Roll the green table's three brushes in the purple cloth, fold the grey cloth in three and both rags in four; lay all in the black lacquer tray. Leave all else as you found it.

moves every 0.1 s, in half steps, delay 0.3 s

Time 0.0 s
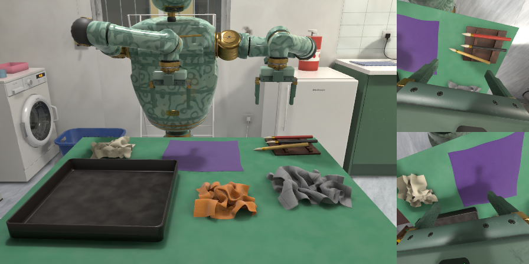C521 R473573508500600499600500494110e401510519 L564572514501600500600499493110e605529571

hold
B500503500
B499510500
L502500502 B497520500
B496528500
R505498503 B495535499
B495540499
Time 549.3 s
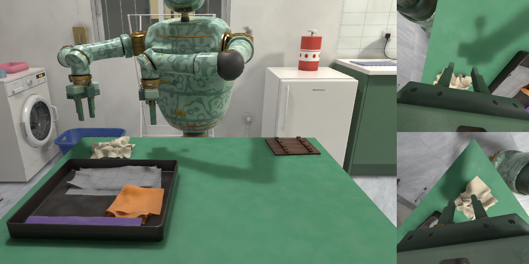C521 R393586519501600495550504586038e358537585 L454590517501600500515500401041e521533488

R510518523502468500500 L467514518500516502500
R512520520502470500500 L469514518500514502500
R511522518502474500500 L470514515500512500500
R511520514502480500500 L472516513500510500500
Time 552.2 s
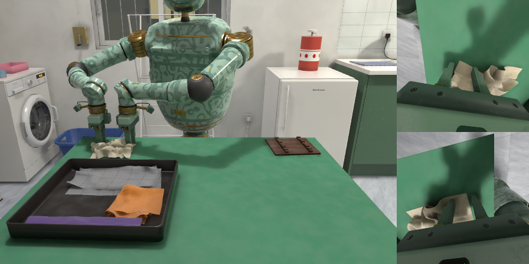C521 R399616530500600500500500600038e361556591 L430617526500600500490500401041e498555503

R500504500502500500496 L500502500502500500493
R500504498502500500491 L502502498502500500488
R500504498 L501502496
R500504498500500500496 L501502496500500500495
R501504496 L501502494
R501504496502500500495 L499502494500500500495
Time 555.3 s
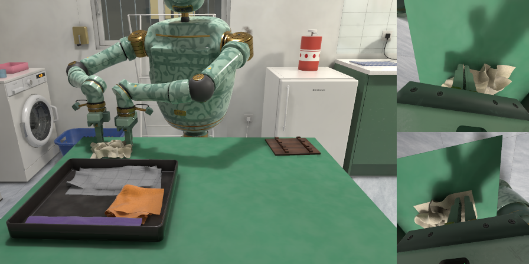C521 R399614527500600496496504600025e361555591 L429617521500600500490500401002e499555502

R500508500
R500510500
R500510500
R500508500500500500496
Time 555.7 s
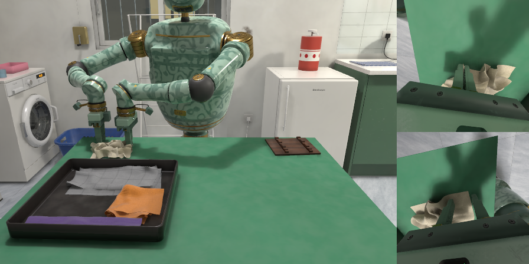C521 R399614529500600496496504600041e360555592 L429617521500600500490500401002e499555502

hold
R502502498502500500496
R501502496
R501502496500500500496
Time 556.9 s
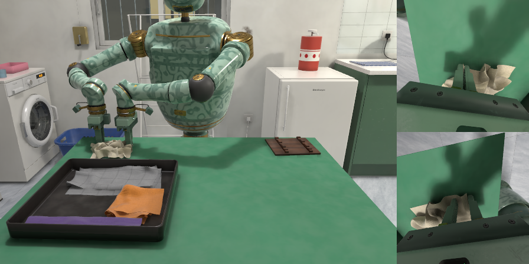C521 R399616527500600496496504600025e361557591 L429617521500600500490500401002e498555502

R501502494500500500492
hold
R499502496500500500497
R501502494
R501504494500500500497
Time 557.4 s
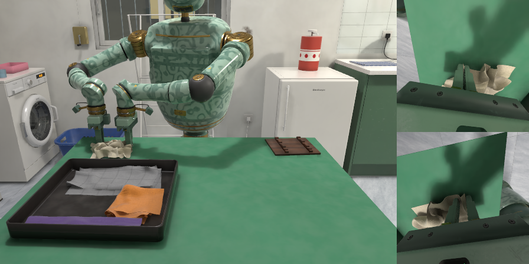C521 R399616526500600496496504600017e362557590 L429617521500600500490500401002e499555502

R501504494
R501504494500500500497
hold
R499504494
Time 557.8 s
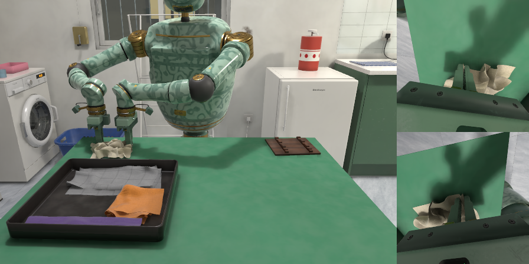C521 R399616525500600496496504600009e362557589 L429617521500600500490500401002e499555502

hold
R501504494500500500495
R501502494
R501502494
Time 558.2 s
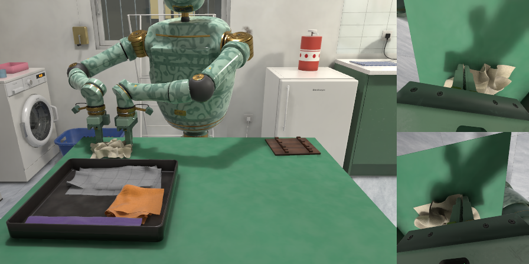C521 R399616524500600497496503600003e362557589 L429617521500600500490500401002e498555502

hold
hold
hold
R500494498 L502494498
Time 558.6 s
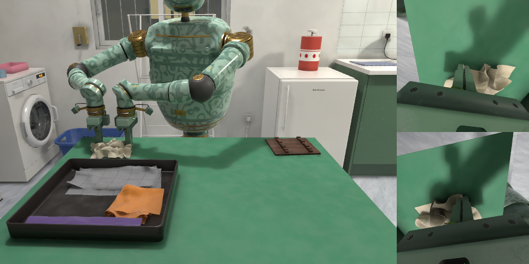C521 R399616524500600497496503600002e363557588 L429617521500600500490500401002e499555502

R497486496 L501486496498500500500
R497478496500502500500 L502476498496500501495
R500472498 L504472501
R497468496500502500500 L504470499496500499500
R497468496500502500500 L504468497496500499500
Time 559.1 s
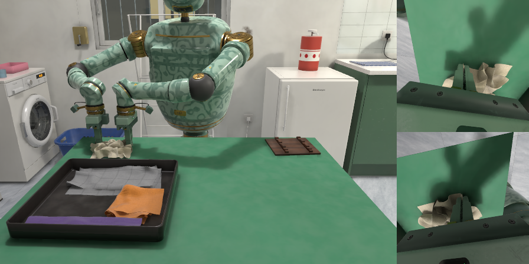C521 R399614523500600497496503600002e362556588 L429615521500600499490499401002e499554502

R497464494498504500500 L505464495496500501500
R497460494498504500500 L507460493496500501500
R499456492496506501500 L510456490494500501500
R498454488494508501500 L512452488494500499500
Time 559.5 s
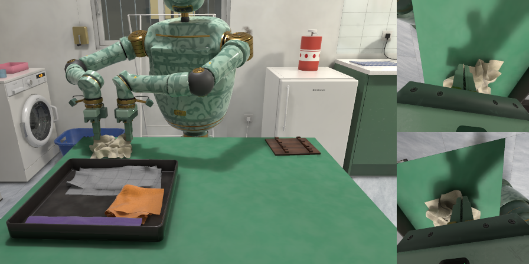C521 R398607522500600496498504600002e361552587 L430608520500600496490496401002e498549500

R496450489492508499500 L516450485492500499500
R496448487492510499500 L517448483492500499500e514466485
R498448488492510499500 L519448482494500501500
R500448488492508501500 L522450478494500501500
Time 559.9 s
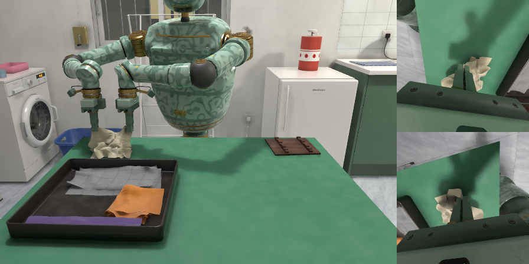C521 R398597520499600492503508600002e360547586 L433598518499600492490492401002e500542497

R506448487492508501500 L526450477492502499500
R512448488494510501500 L530448476492504499500
R520448486494510501500 L536446473494506499500
R528446485492508501500e510476476 L540446471494508499500
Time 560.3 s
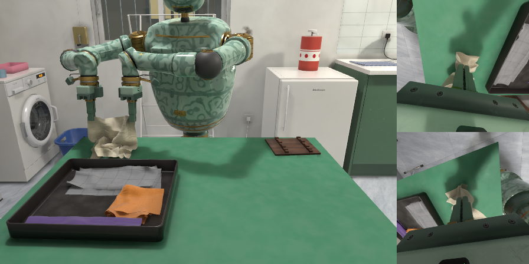C521 R397586517498599486510514598002e358541586 L437587513498599486490486402002e504534494

R534446484492508501500 L543446470492510501500
R538448485492510501500 L547448469492512501500
R538452485494510501500 L547452467494510499500
R538454485494510501500 L545454468496510499500e549480491
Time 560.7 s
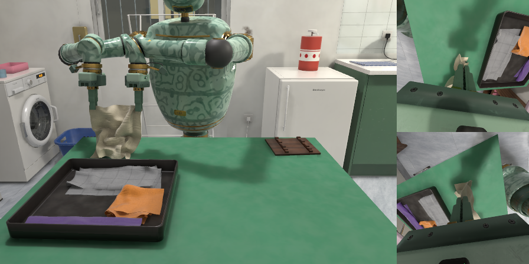C521 R402574514497598481517519597002e360535581 L445575507497598481484480403002e512524490

R538456485494510501500 L543456468494510501500e552484493
R540458487494508501500 L545458468494510501500e554486495
R544458486494510501500 L547458467494510501500e556488496
R548460483494510503500 L547460467494510501500
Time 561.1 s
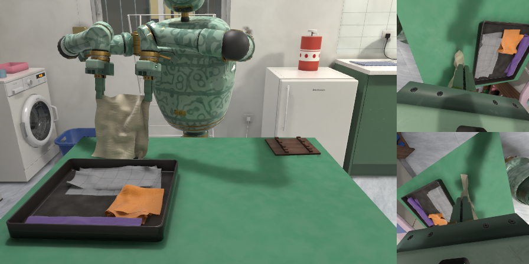C521 R410564511494597476524524594002e363527575 L455564500494597477476476406002e524518488

R550460483494510503500 L549460465494510501500
R550460483494512501500 L549462465494510501500
R550462485494512501500 L545464468496510501500
R546466486494510501500 L543466470496510501500
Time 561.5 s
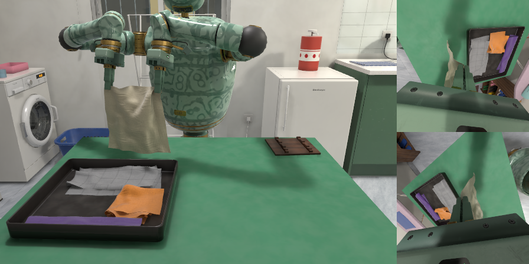C521 R420555507491596473530528591002e369518567 L465555492490596473469471409002e537516487

R542470486496508501500 L538470471496510501500
R539472489496508501500 L534474474496508501500
R531478491496506501500 L529478481496506501500
R523484494496504501500 L522482486496504501500
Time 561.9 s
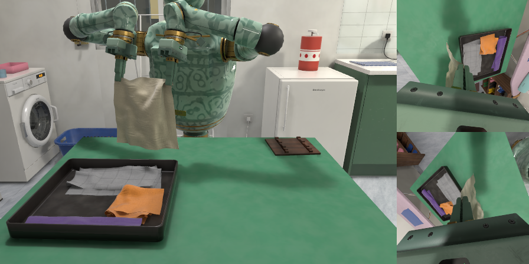C521 R431547504487595471537532587002e377509561 L475548485487595471463468413002e549515488

R512490498 L511490492498502500500
hold
R500498500500500500500
hold
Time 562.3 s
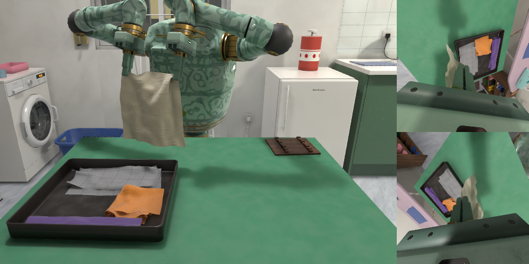C521 R437543502485594469541534585002e384503557 L481544481485594469459466415002e556514489

R500500502
R500500502
hold
hold
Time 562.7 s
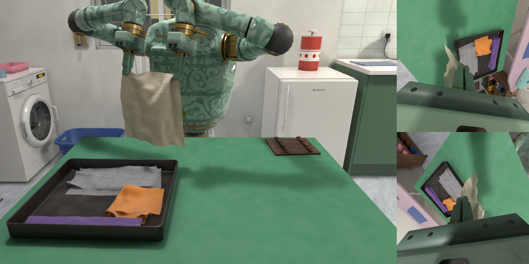C521 R437543502485594469541534585002e385503557 L481544481485594469459466415002e557515489

hold
hold
hold
hold
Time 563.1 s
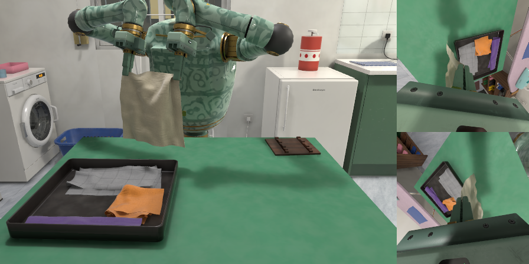C521 R437543502485594469541534585002e385503557 L481544481485594469459466415002e557515489

hold
hold
hold
hold
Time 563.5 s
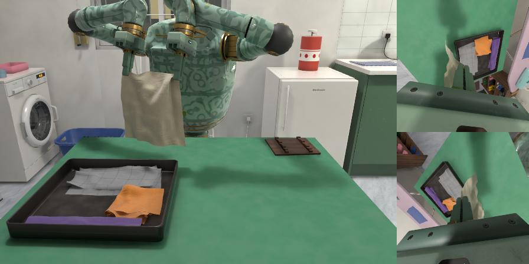C521 R437543502485594469541534585002e385503557 L481544481485594469459466415002e557515489

hold
hold
hold
hold
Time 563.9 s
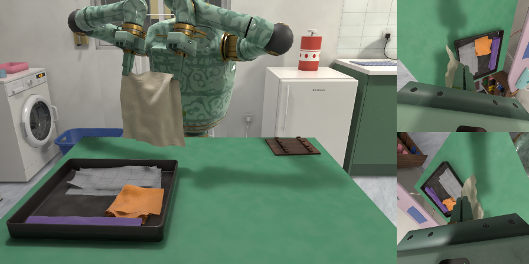C521 R437543502485594469541534585002e385503557 L481544481485594469459466415002e557515489

hold
hold
B501500506
B502500520
B503500536
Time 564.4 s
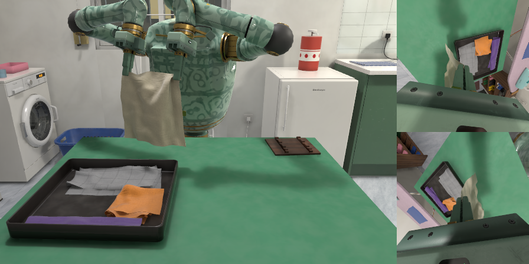C521 R437543502485594469541534585002e385503557 L481544481485594469459466415002e557515489

B504500550
B505500560
B506500565
B506501566
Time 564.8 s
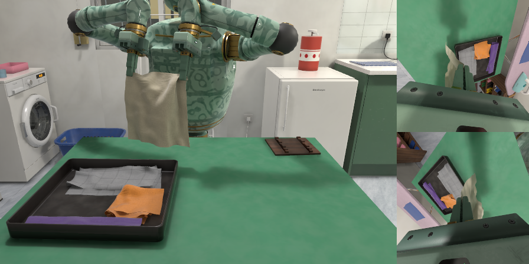C521 R443543498488594468536534587002e387503550 L488544480487594468464466413002e563515492

B506501562
B505500554
B504500543
R496498503500500500500 B502500526
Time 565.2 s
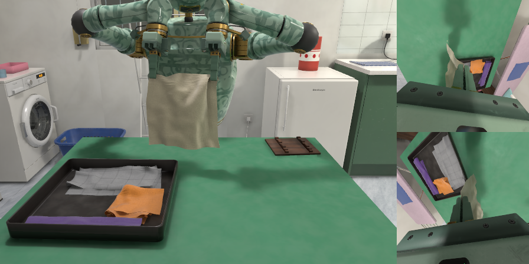C521 R464543488494594466518534592002e400503529 L512544479493594466482466408002e584515506

B501500511
B504500502
B508500499
B513500499
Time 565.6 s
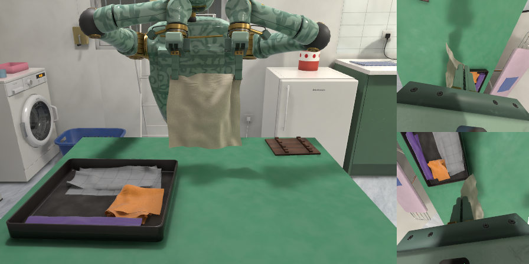C521 R480543484498594466506534594002e410503516 L528544481498594466494466406002e595515517

B517500499
B519500499
B519500500
B518500500
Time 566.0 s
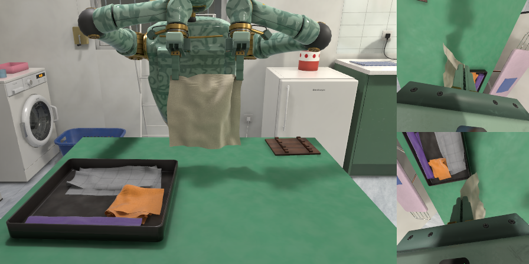C521 R480543481498594466506534594002e410503512 L528544478498594466494466406002e595515514

B516500500
B511500500
B506500500
R501498504
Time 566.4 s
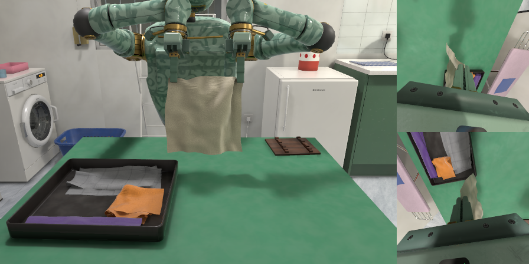C521 R479543473498594466506534594002e410503504 L528544469498594466494466406002e595515506

hold
hold
hold
hold
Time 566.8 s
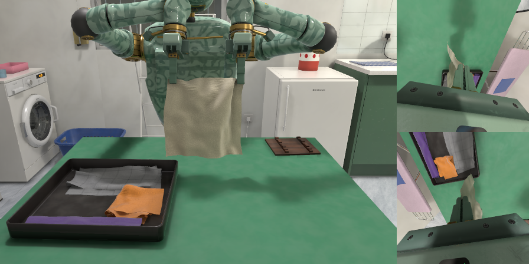C521 R479543469498594466506534594002e410503501 L528544466498594466494466406002e595515502

hold
hold
hold
hold
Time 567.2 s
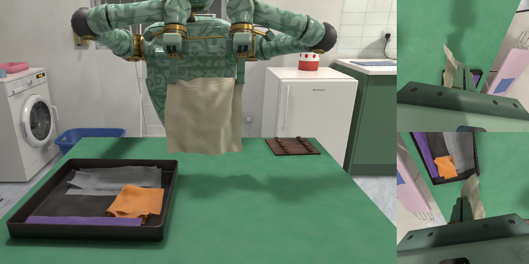C521 R479543469498594466506534594002e410503501 L528544466498594466494466406002e595515502

hold
hold
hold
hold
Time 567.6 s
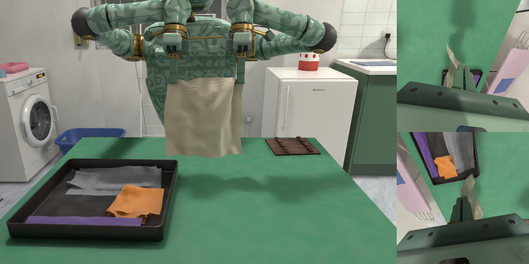C521 R479543469498594466506534594002e410503501 L528544466498594466494466406002e595515503

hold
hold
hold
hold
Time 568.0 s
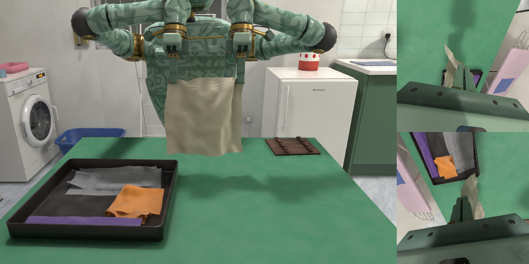C521 R479543469498594466506534594002e410503501 L528544466498594466494466406002e595515503

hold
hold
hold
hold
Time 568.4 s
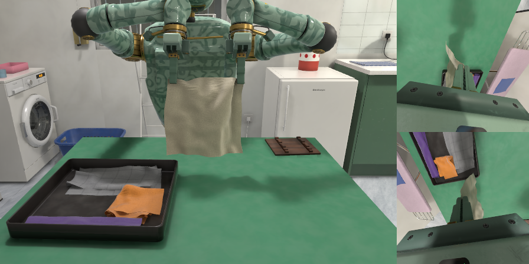C521 R479543469498594466506534594002e410503501 L528544466498594466494466406002e595515503

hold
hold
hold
R505502493 L507502493
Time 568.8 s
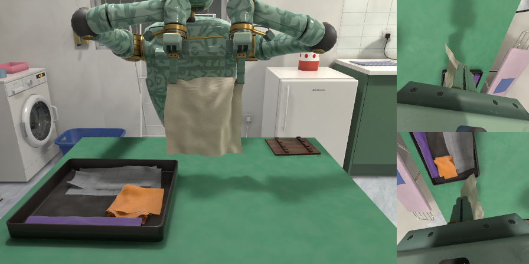C521 R479543469498594466506534594002e410503501 L528544466498594466494466406002e595515503

R511506484498500500500 L516506485498500500500
R516508477 L521508478
R518510475498500500500 L522508474498500500500
R518510473496500501500 L523510472496500501500
R519510470 L525512471
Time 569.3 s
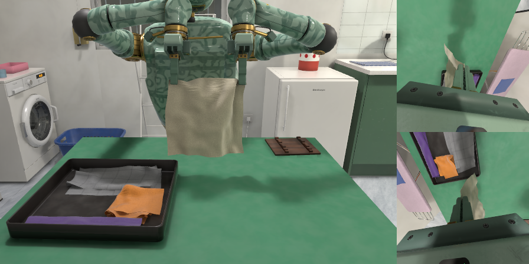C521 R480544468498594466506534594002e411504500 L529544465498594465494465406002e596516503

R521512470496502499500 L527510469
R519512468 L527512469498502498500
R517512471498500500500 L525512471496502499500
R519512472 L525512471
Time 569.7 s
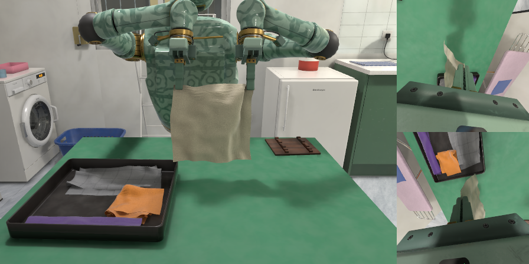C521 R484546461497593464506536593002e416507498 L534547458497593464494464407002e598520504

R519512472 L525514471
R519514470 L523514470
R517514471 L523514470
R517514469 L523516470
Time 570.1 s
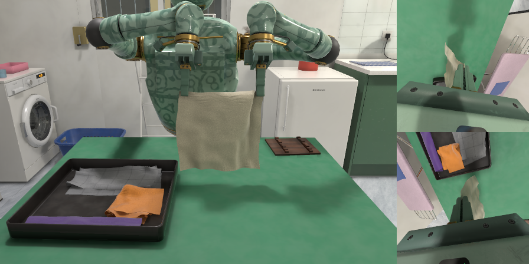C521 R488549454497593463507537593002e422510497 L540550451497593463493463408002e600525505

R517516471 L523514472
R516516475 L520514474
R509514482 L515514481
R506514491 L508514490
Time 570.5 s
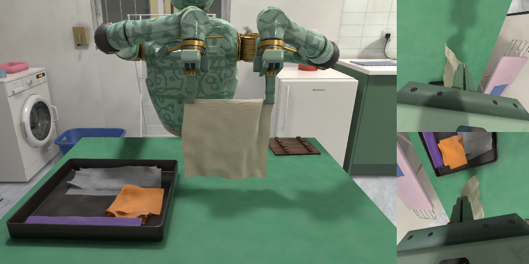C521 R493552447497593464507537593002e429514495 L545553444497593463493463407002e600529505

R502512500 L504512499
R501512508 L501512508
R500512514 L501512516
R500512520 L501512520
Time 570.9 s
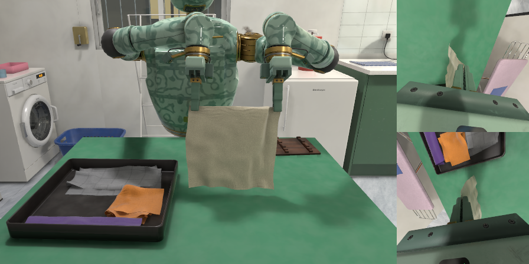C521 R495556443497593463507537593002e433517495 L549557440497593463493463408002e600531506

R500512522 L502512522
R500512524 L502512524
R500514524 L502514524
R502516524 L502514522502500502500
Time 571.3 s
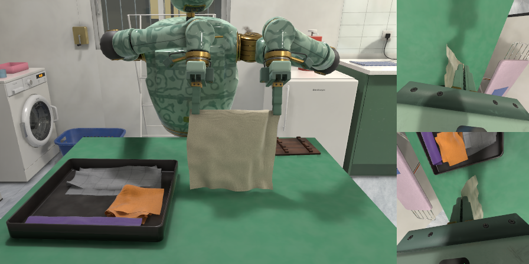C521 R495559445497593463507537593002e431518495 L549560442498593462493462408002e602533507

R502516522 L502516522
R500516524502500500500 L502518524502500500500
R501518526504500499500 L501518526504500499500
R501520528 L501518528
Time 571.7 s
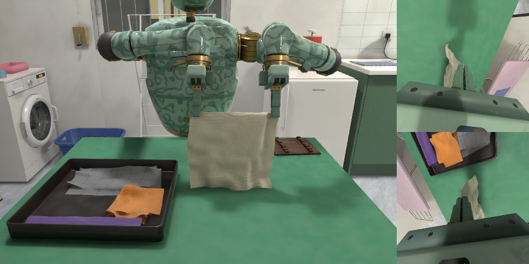C521 R496562450497593463507537593002e429519495 L550563447497593463493463408002e605534510

R501520528504500501500 L503520528504500499500
R503520528 L503522528
R503522530504500499500 L501522530502500500500
R502526532e494518499 L502524532502500500500
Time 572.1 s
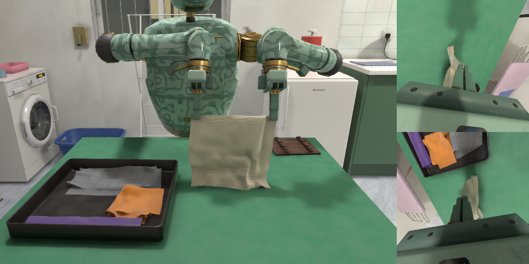C521 R496567456498593464507536593002e428521495 L550567453497593464493464407002e607535513

R500528533502500500500 L502528534504500499500
R502530534504500501500 L502530536
R502528536 L502530534504500501500
R502530536504500499500 L504530534504500501500
